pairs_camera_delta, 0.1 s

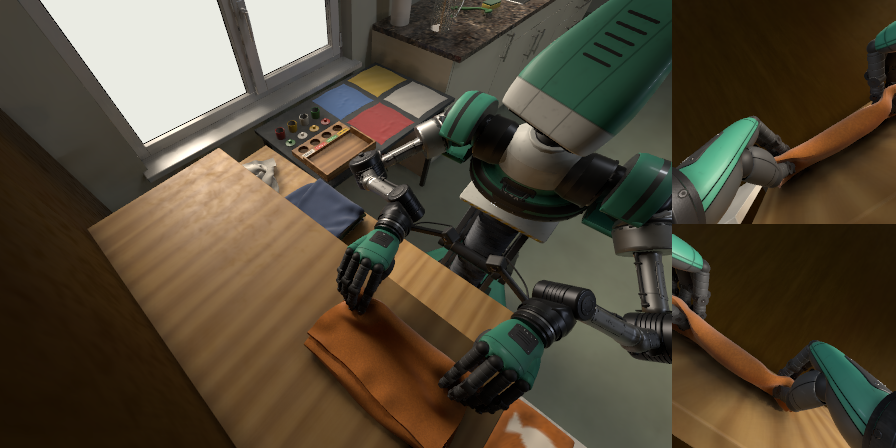R 43 141 528, -37 92 10, -38 -5 -92, 2, tips 16 35 125, 21 51 126, 4 53 127, -12 44 120, -28 48 109. L 169 234 445, -64 73 25, 52 16 84, 2, tips 15 -35 125, 21 -52 126, 4 -52 126, -12 -44 120, -28 -49 109. Base. Camera 949, -6 -58 -81

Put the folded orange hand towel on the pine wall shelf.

R: position x=+7 y=-4 z=+6 rotation rx=+0.9 ry=+0.5 rz=-0.5 grip=-2 thumb thumb_x=+6 thumb_y=+47 thumb_z=-27 index index_x=-3 index_y=-27 index_z=-15 middle middle_x=+1 middle_y=-16 middle_z=-9 ring ring_x=+1 ring_y=-2 ring_z=-1 little little_x=+0 little_y=+1 little_z=+0 | L: position x=+7 y=-4 z=+7 rotation rx=+1.0 ry=+1.0 rz=-0.8 grip=-2 thumb thumb_x=+7 thumb_y=-47 thumb_z=-28 index index_x=-4 index_y=+28 index_z=-15 middle middle_x=+1 middle_y=+15 middle_z=-8 ring ring_x=+1 ring_y=+2 ring_z=-1 little little_x=+0 little_y=-1 little_z=+0
